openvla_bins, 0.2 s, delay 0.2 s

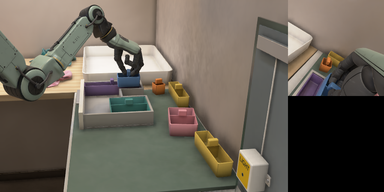R -60 -98 1337, 2 87 50, 99 -9 13, 8, tips 20 42 148, 30 70 150, 8 69 150, -13 51 67. Base. Camera 528, 1 -93 -37

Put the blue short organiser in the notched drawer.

128 130 125 128 128 128 0 128 128 128 128 128 128 128 128 128 128 128 128 128 128 128
